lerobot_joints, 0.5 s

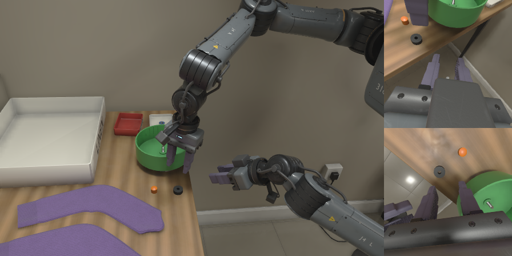R joints 99 13 -114 69 -70 11 -85, 604 -105 84, 9 -2 -100, 80 -60 8, 40. L joints 14 12 -37 109 -32 -49 34, 493 -80 55, 55 -62 -56, -74 -67 0, 32. Torso joints 308. Base. Camera 716 547 649, -18 -81 -56, -98 18 5
{"right_j1.pos": 98.9, "right_j2.pos": 12.5, "right_j3.pos": -113.8, "right_j4.pos": 69.4, "right_j5.pos": -70.3, "right_j6.pos": 10.7, "right_j7.pos": -85.3, "right_grip.pos": 43, "left_j1.pos": 14.3, "left_j2.pos": 12.2, "left_j3.pos": -37.3, "left_j4.pos": 108.7, "left_j5.pos": -32.2, "left_j6.pos": -48.8, "left_j7.pos": 34.2, "left_grip.pos": 34, "t1.pos": 308.2, "forward.pos": 0.0, "left.pos": 0.0, "turn_left.pos": 0.0}

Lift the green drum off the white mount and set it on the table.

{"right_j1.pos": 106.0, "right_j2.pos": 25.4, "right_j3.pos": -114.2, "right_j4.pos": 88.2, "right_j5.pos": -73.0, "right_j6.pos": -1.0, "right_j7.pos": -34.0, "right_grip.pos": 43, "left_j1.pos": 14.3, "left_j2.pos": 12.2, "left_j3.pos": -37.4, "left_j4.pos": 108.7, "left_j5.pos": -32.2, "left_j6.pos": -48.9, "left_j7.pos": 34.2, "left_grip.pos": 34, "t1.pos": 308.3, "forward.pos": -0.1, "left.pos": -0.1, "turn_left.pos": 0.0}
